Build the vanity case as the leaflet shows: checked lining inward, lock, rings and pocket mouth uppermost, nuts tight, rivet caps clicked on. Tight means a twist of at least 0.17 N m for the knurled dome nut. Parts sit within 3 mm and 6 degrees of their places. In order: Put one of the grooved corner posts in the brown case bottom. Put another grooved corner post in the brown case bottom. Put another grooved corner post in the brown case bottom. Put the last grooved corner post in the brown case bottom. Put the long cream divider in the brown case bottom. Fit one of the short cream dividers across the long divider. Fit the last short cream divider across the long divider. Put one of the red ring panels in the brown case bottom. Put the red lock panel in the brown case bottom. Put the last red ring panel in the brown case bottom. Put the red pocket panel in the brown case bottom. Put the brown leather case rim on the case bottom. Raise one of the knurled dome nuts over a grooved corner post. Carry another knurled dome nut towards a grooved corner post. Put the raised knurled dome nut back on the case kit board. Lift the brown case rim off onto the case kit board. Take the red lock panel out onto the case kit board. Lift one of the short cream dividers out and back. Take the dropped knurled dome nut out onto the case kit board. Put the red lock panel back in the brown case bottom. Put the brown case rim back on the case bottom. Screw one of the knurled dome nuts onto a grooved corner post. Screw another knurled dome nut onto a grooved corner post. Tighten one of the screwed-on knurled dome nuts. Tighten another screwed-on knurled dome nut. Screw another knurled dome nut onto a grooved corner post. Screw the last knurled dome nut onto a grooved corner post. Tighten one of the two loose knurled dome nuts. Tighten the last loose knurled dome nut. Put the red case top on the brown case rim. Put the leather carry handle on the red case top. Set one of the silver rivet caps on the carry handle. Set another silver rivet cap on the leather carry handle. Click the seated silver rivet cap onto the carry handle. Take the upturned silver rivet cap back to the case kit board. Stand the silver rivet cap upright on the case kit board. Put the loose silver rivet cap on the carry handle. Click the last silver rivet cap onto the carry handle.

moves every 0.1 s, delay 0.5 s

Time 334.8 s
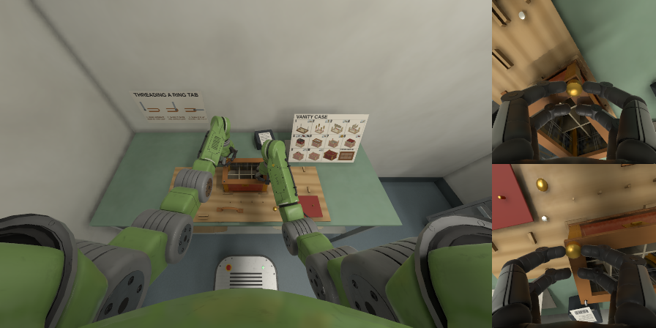C556 R523685353503600506407500537018t518482631i518516631m482512629r482488629e538637274 L470685380504600496571500571020t519519632i518482631m482488629r482511629e456613306 E500556

Ri500497499
Rm500500501 Li500499500
R499499499500500500500r500499500 L499499498500500500500
Rm500501500 Lt500501501
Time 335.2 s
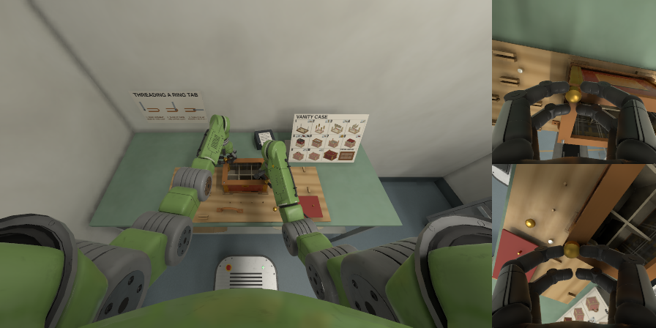C556 R526685350506600502454501589018t519481631i518514630m482509628r482491628e538637273 L467684379500600495600500506012t519515631i518486630m482487630r482512630e455611306 E500556

hold
Lt500501500
Rt500505497i500494497 Lt500501500
Lt500502500m500499500r500501500
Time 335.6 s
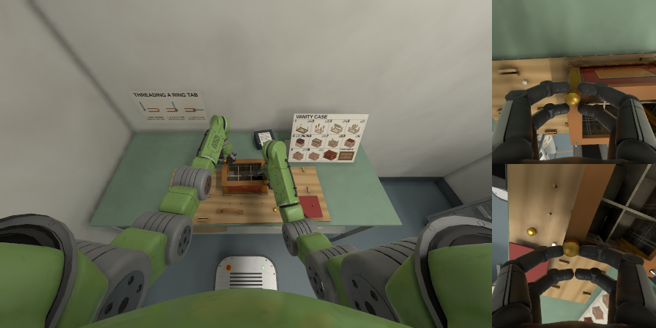C556 R526685349506600502464501593018t519481631i518515630m482508628r482492627e538638274 L467685379499600493600500495010t518512630i518486631m482486630r482514630e455610307 E500556

Rt500502499i500497499 Lt500507500i500494499m500493500r500507500
Rt500499500i500500501 Lt500509500i500492499m500492500r500508500
Ri500501500m500501500r500499500 L500498499i500493500m500493500r500507500
Rt500499500i500502500m500502500r500498500
